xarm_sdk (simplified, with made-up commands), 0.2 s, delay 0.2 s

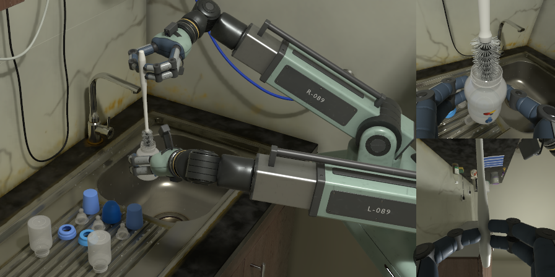R 602 -238 445, 74 63 -23, -65 76 1, 8, tips 0 -14 129, 12 11 130, -12 11 131. L 584 -253 220, 26 -87 -42, -96 -28 0, 45, tips 0 31 145, 12 -30 146, -12 -32 146. Camera 878 1050 1072, -27 -82 -51, -96 29 4
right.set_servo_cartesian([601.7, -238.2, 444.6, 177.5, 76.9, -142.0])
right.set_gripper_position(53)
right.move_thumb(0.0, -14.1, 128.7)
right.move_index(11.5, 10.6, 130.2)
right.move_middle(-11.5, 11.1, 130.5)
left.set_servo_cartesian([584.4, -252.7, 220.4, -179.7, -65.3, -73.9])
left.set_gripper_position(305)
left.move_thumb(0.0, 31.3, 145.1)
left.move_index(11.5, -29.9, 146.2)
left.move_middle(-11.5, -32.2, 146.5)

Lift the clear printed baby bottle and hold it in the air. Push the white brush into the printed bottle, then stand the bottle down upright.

right.set_servo_cartesian([591.3, -242.4, 398.6, 183.1, 79.8, -136.6])
right.set_gripper_position(0)
right.move_thumb(0.0, -5.8, 124.5)
right.move_index(11.5, 2.7, 125.2)
right.move_middle(-11.5, 3.9, 127.2)
left.set_servo_cartesian([584.5, -252.6, 220.5, -179.7, -65.3, -73.9])
left.set_gripper_position(205)
left.move_thumb(0.0, 8.1, 138.1)
left.move_index(11.5, -10.3, 140.5)
left.move_middle(-11.5, -11.4, 141.4)
